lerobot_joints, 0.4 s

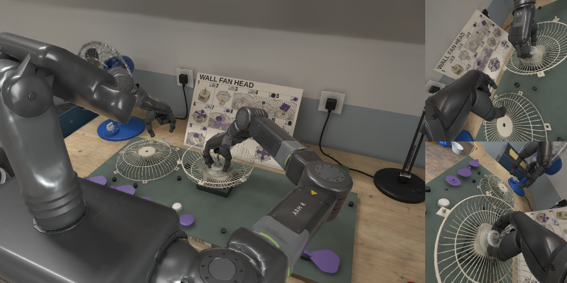R joints 83 20 -82 70 101 -61 -35, 541 2 97, 0 -1 -100, 18 98 -1, 36, tips 15 20 124, 24 71 126, 6 72 125, -10 40 65, -21 39 59. L joints 102 51 -99 91 98 -53 -1, 551 211 172, 0 0 -100, -76 64 0, 32, tips 15 -14 124, 15 -79 125, 6 -43 74, -10 -40 66, -21 -39 59. Torso joints 346. Base. Camera -187 -304 714, 76 34 -55, 40 -92 -1
{"right_j1.pos": 82.5, "right_j2.pos": 20.4, "right_j3.pos": -82.0, "right_j4.pos": 70.5, "right_j5.pos": 101.2, "right_j6.pos": -61.4, "right_j7.pos": -35.3, "right_grip.pos": 38, "right_thumb_x.pos": 15.1, "right_thumb_y.pos": 20.1, "right_thumb_z.pos": 124.1, "right_index_x.pos": 24.1, "right_index_y.pos": 71.2, "right_index_z.pos": 125.6, "right_middle_x.pos": 6.4, "right_middle_y.pos": 71.7, "right_middle_z.pos": 125.0, "right_ring_x.pos": -10.0, "right_ring_y.pos": 40.2, "right_ring_z.pos": 65.2, "right_little_x.pos": -21.1, "right_little_y.pos": 39.0, "right_little_z.pos": 58.7, "left_j1.pos": 101.7, "left_j2.pos": 50.8, "left_j3.pos": -98.8, "left_j4.pos": 90.5, "left_j5.pos": 97.8, "left_j6.pos": -52.7, "left_j7.pos": -1.2, "left_grip.pos": 33, "left_thumb_x.pos": 15.2, "left_thumb_y.pos": -14.1, "left_thumb_z.pos": 124.3, "left_index_x.pos": 15.1, "left_index_y.pos": -78.8, "left_index_z.pos": 125.3, "left_middle_x.pos": 6.3, "left_middle_y.pos": -43.2, "left_middle_z.pos": 74.4, "left_ring_x.pos": -9.8, "left_ring_y.pos": -39.9, "left_ring_z.pos": 66.2, "left_little_x.pos": -21.0, "left_little_y.pos": -39.2, "left_little_z.pos": 59.5, "t1.pos": 346.0, "forward.pos": 0.0, "left.pos": 0.0, "turn_left.pos": 0.0}

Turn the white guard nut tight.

{"right_j1.pos": 87.0, "right_j2.pos": 24.5, "right_j3.pos": -90.9, "right_j4.pos": 87.3, "right_j5.pos": 71.7, "right_j6.pos": -53.2, "right_j7.pos": 25.7, "right_grip.pos": 21, "right_thumb_x.pos": 16.1, "right_thumb_y.pos": 32.1, "right_thumb_z.pos": 122.1, "right_index_x.pos": 23.1, "right_index_y.pos": 62.0, "right_index_z.pos": 123.4, "right_middle_x.pos": 5.5, "right_middle_y.pos": 61.7, "right_middle_z.pos": 123.0, "right_ring_x.pos": -9.9, "right_ring_y.pos": 40.2, "right_ring_z.pos": 60.8, "right_little_x.pos": -20.2, "right_little_y.pos": 40.1, "right_little_z.pos": 55.0, "left_j1.pos": 101.6, "left_j2.pos": 50.8, "left_j3.pos": -98.8, "left_j4.pos": 90.4, "left_j5.pos": 97.8, "left_j6.pos": -52.7, "left_j7.pos": -1.3, "left_grip.pos": 33, "left_thumb_x.pos": 15.4, "left_thumb_y.pos": -14.1, "left_thumb_z.pos": 124.2, "left_index_x.pos": 15.3, "left_index_y.pos": -78.4, "left_index_z.pos": 126.1, "left_middle_x.pos": 6.3, "left_middle_y.pos": -43.1, "left_middle_z.pos": 74.4, "left_ring_x.pos": -9.9, "left_ring_y.pos": -39.9, "left_ring_z.pos": 66.2, "left_little_x.pos": -20.7, "left_little_y.pos": -39.2, "left_little_z.pos": 59.5, "t1.pos": 346.1, "forward.pos": 0.0, "left.pos": -0.1, "turn_left.pos": 0.0}
